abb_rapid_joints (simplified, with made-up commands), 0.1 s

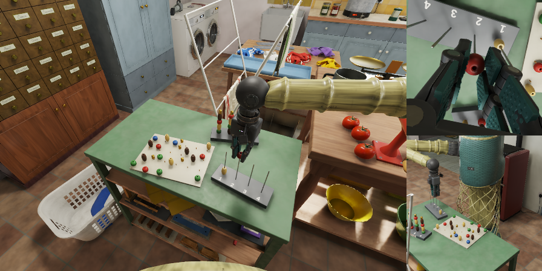R joints 105 48 78 125 98 84 -71, 589 -130 183, 0 0 -100, 55 84 0, 19. Torso joints 626. Base. Head 0 43. Camera 133 0 680, 74 0 -68, 0 -100 0
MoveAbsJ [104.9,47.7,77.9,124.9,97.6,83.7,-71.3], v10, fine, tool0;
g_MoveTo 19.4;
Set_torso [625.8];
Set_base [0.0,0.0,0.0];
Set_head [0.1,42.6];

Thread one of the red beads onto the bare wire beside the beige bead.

MoveAbsJ [104.4,47.7,77.5,125.0,96.9,83.1,-71.1], v40, fine, tool0;
g_MoveTo 16.6;
Set_base [0.3,0.0,0.0];
